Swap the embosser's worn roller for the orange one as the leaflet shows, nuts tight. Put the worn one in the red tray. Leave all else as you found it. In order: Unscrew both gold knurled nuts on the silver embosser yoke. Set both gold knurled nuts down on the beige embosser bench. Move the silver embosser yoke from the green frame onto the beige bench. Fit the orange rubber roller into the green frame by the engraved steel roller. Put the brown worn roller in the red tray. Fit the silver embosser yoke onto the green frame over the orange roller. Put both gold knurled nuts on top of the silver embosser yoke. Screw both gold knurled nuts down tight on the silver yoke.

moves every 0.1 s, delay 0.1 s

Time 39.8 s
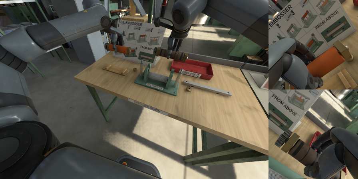C548 R549559369500600501541499591032t517523624i526572624m506571625r485571621e596528279 L475561392500600500457501410032t517479623i526431625m506431625r485430621e403534305

R546503522502500499500 L544490475
R545508522 L547494473500500500500
R545512522503500499500 L549497472e520496513
R545513522503500499500 L549496473e524495514
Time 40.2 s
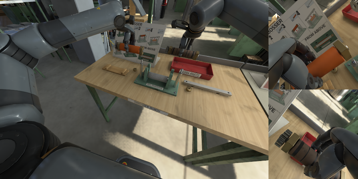C548 R570563380501600503541496591032t517523624i526572624m506571625r485571621e600531277 L495559382500600500457500410032t517479623i526431625m506431625r485430621e409533310

R545513522 L549496473e526496514
R544513522502500499500 L548496473e529497514
R544513523503500499500 L548496473e531496513
R543513522503500499500 L547497473e533496512
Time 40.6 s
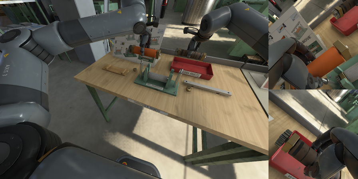C548 R589571391503600506541494591032t517523624i526572624m506571625r485571621e600537279 L516558371500600500457500410032t517479623i526431625m506431625r485430621e420532316

R538514519503500499500 L543498475e532497510
R530516516 L535502478e529499508
R518519510502500499500 L523507485e518501505
R507520504 L511512492e509504503
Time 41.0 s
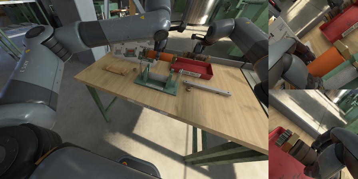C548 R605579399503600508541492591032t517523624i526572624m506571625r485571621e593542284 L533560362500600500457500410032t517479624i526431625m506431625r485430621e433531321

R500516501t503538485r500493498 L503515496e502506502
R498508499 L499515497500499500500
R497501498 L498510497
L499505497
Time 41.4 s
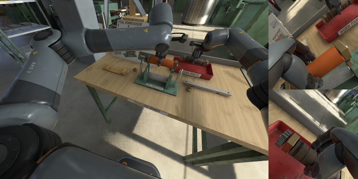C548 R607588400504600508541491591032t517523624i526572624m506571625r485571621e593546284 L535568361500600500458500409032t517479624i526431625m506431625r485430621e435534322

L499500498
R499494498
hold
hold
hold
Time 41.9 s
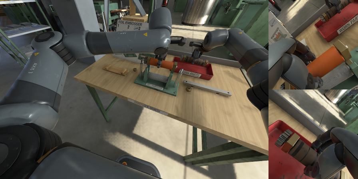C548 R607588400504600509541491591032t517523624i526572624m506571625r485571621e593546284 L535570361500600500458500409032t517479624i526431625m506431625r485430621e435535322

hold
R499495497 L498496497
R498494496 L498495496
L498495496
Lt502467490
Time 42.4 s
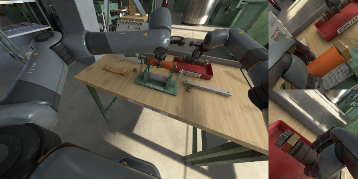C548 R606587400504600509541491591032t517523624i526572624m506571625r485571621e594546284 L535570361500600500458500409032t517479624i526431625m506431625r485430621e435535322

hold
hold
R499499498 L499497498
R499503498 L499499498500501499500
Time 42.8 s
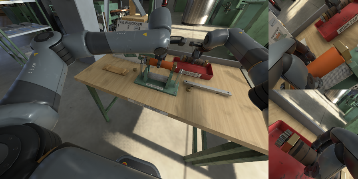C548 R606587400504600509541491591032t517523624i526572624m506571625r485571621e594546284 L535570361500600500458500409032t516480624i526431625m506431625r485430621e435535322

R499508498 L499501499500502499500
R499511498 L499502500t503467490i499518495
R499512498 L500503499
R499511498 L500505498
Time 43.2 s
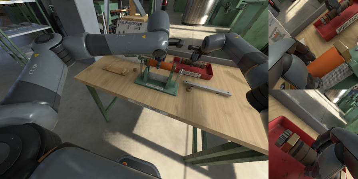C548 R607594400504600509541491591032t517523624i526572624m506571625r485571621e594549284 L535573361501600499456500410032t516480624i526431625m506431625r485430621e434536322

R499509497t502538485i499481495m500486495r500494498 L499506497t503468490
R499507497 L498507497t503469490i499517495m500511496
R499504498 L499509498r500503499
R498502498 L499511498
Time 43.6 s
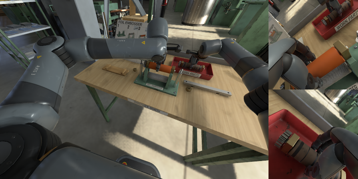C548 R607599400504600509541491591032t516523624i526572624m506571625r485572621e595551284 L535577361501600499456500410032t516480624i526431625m506431625r485430621e434538323

R499501498 L499510497t503468490
R499500498 L499508497
R499499498 L499506498
R499498498 L499504498
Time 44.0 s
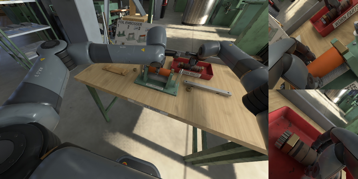C548 R606601400504600509541491591032t516523624i526572625m506571625r485572621e594552284 L535583361501600499456500410032t516480624i526431625m506431625r485430621e433541323

L499501498
L499499498
L499498498
hold
hold
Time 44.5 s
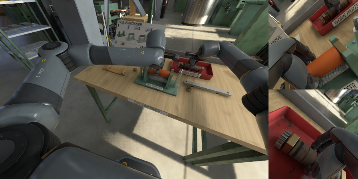C548 R606601400504600509541490591032t516523623i526572625m506572625r485572621e594552284 L535584362501600500456500410032t516480624i526431625m506431625r485430621e433542323

R499500498t502520495i499490498m500492498r500497499 L500500498t501483497i499509498m500506498r500502500
R499499498t500499500i500499500m500499500r500499500 L500499498t500501500i500501500m500501500r500501500
Ri500501500m500501500r500501500 Li500499500m500499500r500499500e499495499
R500499499t500499500i500502500m500501500r500502500 Lt500501500i500499500m500499500r500498500
R500499499t500499500i500502500m500502500r500502500 Lt500501500i500498500m500498500r500497500
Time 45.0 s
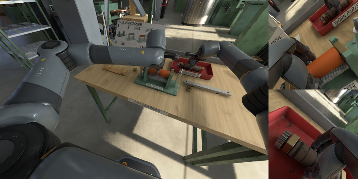C548 R607601400504600509541490591036t516521624i526574625m506573625r485573621e595552284 L535584362501600500456500410036t516482624i526429625m506429625r485429621e434541323

Rt500498500i500502500m500502500r500503500 L499499498t500502500i500498500m500497500r500497500
R500498499t500491499i501508499m500508499r499507500 L499497499t500506499i501492499m500491499r499492500
R500495499t501487500i501515500m500513499r499512500 L499493500t501509500i501487499m500486499r499489500
R500488500t501484500i502517500m500516499r499516500 L500484500t501507500m500490500r499492500
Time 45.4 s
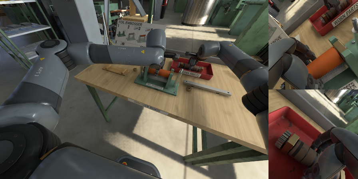C548 R607601400504600509541490591046t516516623i526579625m506579625r485579621e595552284 L535583362501600500456500410045t516485623i526424625m506423625r485423621e434540323

R500480500t501488500i501511500m500511500 L500474499t500503500i500495500m500496500
R500473498i500503500r499506500 L501463498
R500470495m500501500 L501457498500501500500i500502500
R501473486 L496458503500502500500m500501500
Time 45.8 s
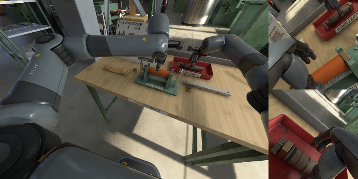C548 R607592399504600509541490591073t517502623i528592625m506592625r483592621e595549284 L536571361501600500456500410057t517490623i527416625m506416624r484417621e434536323

R502479475499499500500 L488466510500504500500
R503488462497499501500 L475480521500506500500e483493494
R504493451 L465492530500508500500
R504495446497500502500 L458500535500509500500
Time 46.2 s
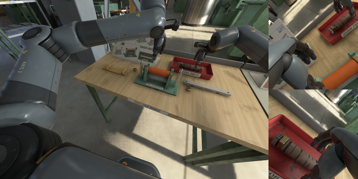C548 R607584387503600507540492591073t517502623i528592625m506591625r483592621e605544275 L528559368501600500450500413056t516490623i527417625m506417624r484417621e431532321

R503495445496499502500 L457503537500510500500
R503495445496499502500 L457504537501510500500
R504497446496499502500 L456503537501510500500e483504494
R503501452496499502500 L457503537500509500500e488503495
